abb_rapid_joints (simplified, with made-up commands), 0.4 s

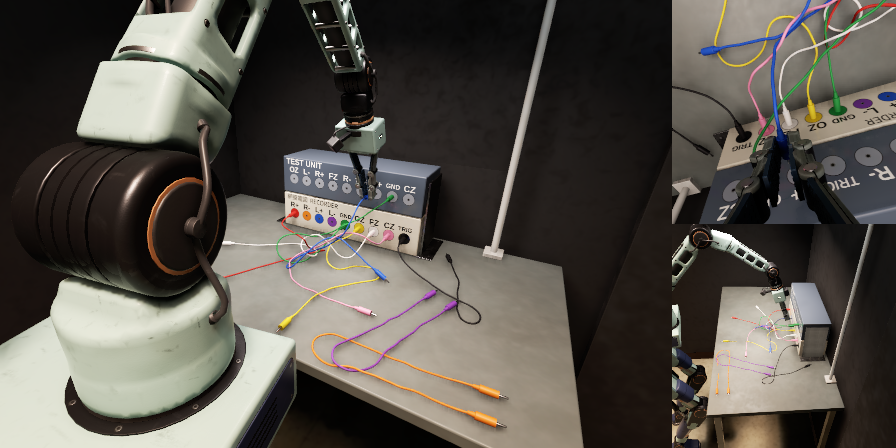R joints 1 34 -2 91 -4 37 12, 656 -48 188, 32 -8 -94, 22 98 -1, 11. Torso joints 347. Base. Camera -157 -224 444, 88 28 -39, 31 -95 3
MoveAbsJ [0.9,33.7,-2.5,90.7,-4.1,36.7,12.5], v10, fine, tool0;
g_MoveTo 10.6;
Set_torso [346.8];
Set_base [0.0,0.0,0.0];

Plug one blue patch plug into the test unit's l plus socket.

MoveAbsJ [2.0,36.9,-1.6,87.0,-3.6,36.7,10.5], v60, fine, tool0;
g_MoveTo 0.2;
Set_base [-0.1,0.0,0.0];
